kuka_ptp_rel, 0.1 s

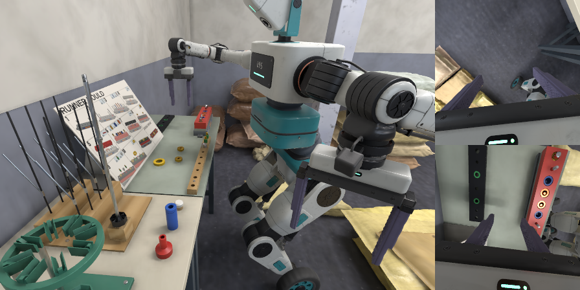R joints 93 68 -81 111 -85 100 -30, 410 -329 141, -1 1 -100, -96 28 1, 68. L joints 107 126 -91 127 -90 106 -134, 179 520 116, 0 0 -100, 71 -71 0, 128. Torso joints 234. Base. Camera 450 772 450, -18 -88 -44, -98 19 1

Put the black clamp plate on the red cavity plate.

R: PTP_REL {A1 -0.84, A2 -0.89, A3 -0.28, A4 -4.95, A5 -1.33, A6 -0.74, A7 -4.20}
